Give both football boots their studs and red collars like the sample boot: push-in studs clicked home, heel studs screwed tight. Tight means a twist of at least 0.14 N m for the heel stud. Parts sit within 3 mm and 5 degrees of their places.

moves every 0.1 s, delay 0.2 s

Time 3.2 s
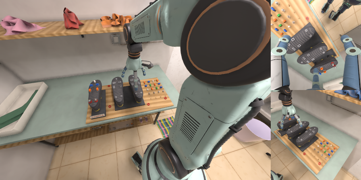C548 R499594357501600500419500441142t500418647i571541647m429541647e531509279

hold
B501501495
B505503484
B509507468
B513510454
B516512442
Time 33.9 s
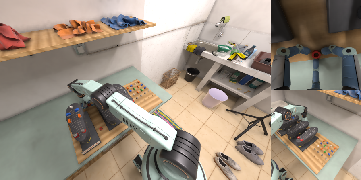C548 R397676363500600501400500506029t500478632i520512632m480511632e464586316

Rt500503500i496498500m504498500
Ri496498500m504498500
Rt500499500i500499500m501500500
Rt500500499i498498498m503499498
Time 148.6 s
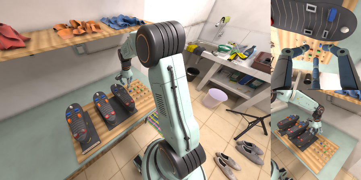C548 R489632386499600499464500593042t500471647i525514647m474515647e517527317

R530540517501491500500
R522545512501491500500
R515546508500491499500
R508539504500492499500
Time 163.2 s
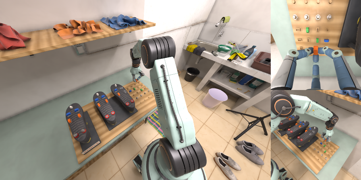C548 R499637402501600499401501488008t500487645i510506644m490506644e518534325

R469490451498500499500
R471495455
R477501464
R483503472
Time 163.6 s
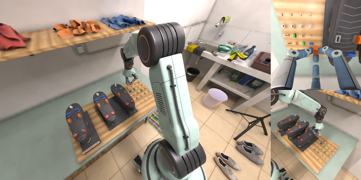C548 R486630382502600498401502488008t500487645i510506644m490506644e515524312

R490504483
R495505492499500500500
R498504498
hold
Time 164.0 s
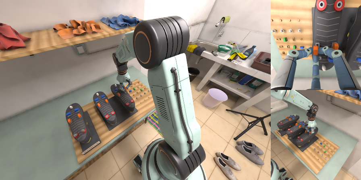C548 R480631371502600498401502488008t500487645i510506644m490506644e513523308

R500500500
hold
hold
hold
hold
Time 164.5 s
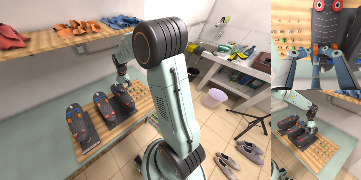C548 R479632371502600497401502488008t500487645i510506644m490506644e513523308

hold
R499501501
R499503502
R499505501
R500507500i481485485m519490488
R500507500
R500506500
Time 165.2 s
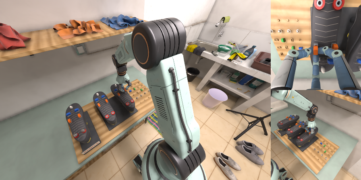C548 R479633371502600497401502488008t500487645i510506644m490506644e512524309

hold
R500501500
hold
hold
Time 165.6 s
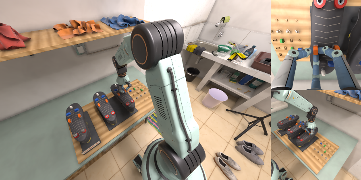C548 R479635371502600497401502488008t500487645i511506644m491506644e512524310

R500499500t500509495i489492493m510494494
Rt500499500i499500500m501500500
Rt500498500i502501500m498501500
Rt500496500i503502500m497502500
Rt500494500i506503500m493504500
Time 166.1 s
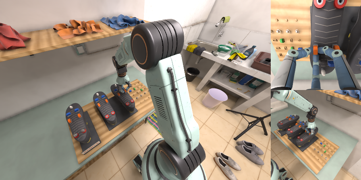C548 R479635371502600497401502488012t500484645i512507645m489506645e512524310

R500499500t500493501i508504501m492505501
Ri506504502m493504502
R500498500
R501494499
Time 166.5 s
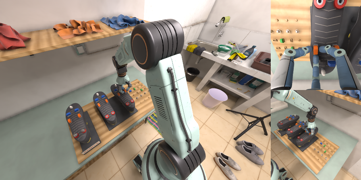C548 R479635371502600497401502488028t500478646i519511645m482511645e512524310

R502490498501500501500
R506488493i501500500
R510488488502500502500m499500500
R511493486
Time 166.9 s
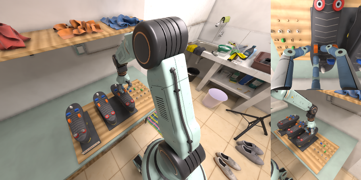C548 R480631370502600498401501488030t500477646i520512646m480512646e514522307

R509500488501500501500
R504506494
R501508499
R500509501
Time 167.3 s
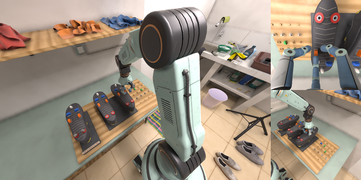C548 R484630365499600500401499488031t500477646i521512646m479512646e517518302

R500511499
R500510499499500499500m497502503
R501508498m496502504
R501502498m495503505
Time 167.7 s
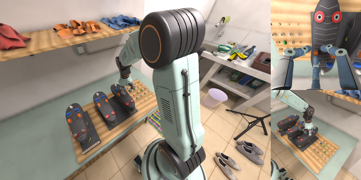C548 R483632366499600501401499488029t500477646i521512646m482510643e517519303

R501496498m494503506
R501496499m495503505
hold
hold
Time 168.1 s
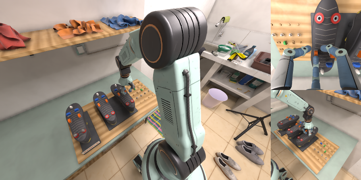C548 R484630365500600500401500488032t500477646i521512646m478513648e517518302

hold
R500498500t500494500i504503500m493504500
R500495502500499500500
R501492508500497500500m496502498
R502492515500494500500m501500498
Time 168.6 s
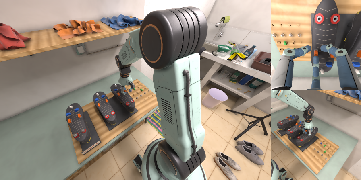C548 R484629365500600500401500488038t500474646i522513646m475515649e517518301

R504497527500491500500m502499498
R506503539500489500500
R507514548500488500500m501499500
R507524552500487500500
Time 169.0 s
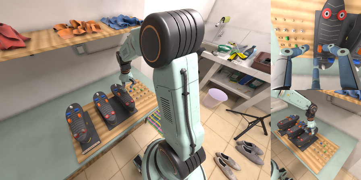C548 R485627375500600500403500477043t500471646i525515646m474515647e517522308

R507537546501487500500
R506547536501488500500
R504552524501488500500
R502552515501488500500
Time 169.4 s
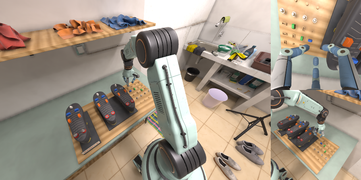C548 R489640395500600499409499459042t500471646i525515646m475515647e514537326

R501544508501489500500
R501535503501491500500
R500522500501494500500
R500511500
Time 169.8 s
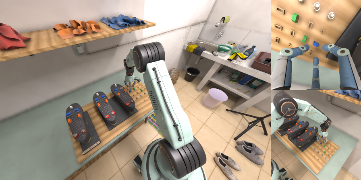C548 R490661401500600498417499444042t500471646i525515646m475514647e511548335

R500505500501499500500
hold
hold
hold
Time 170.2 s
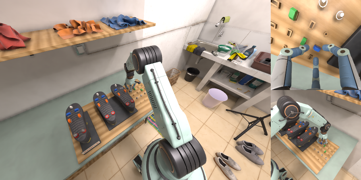C548 R490665401500600499420500440042t500471646i525515646m475514647e511550336

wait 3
R500507500t500511500i490494500m511494500
R499513500
R499514500t500511501i490494500m511494500
R500511500t500502499i497498498m504498498
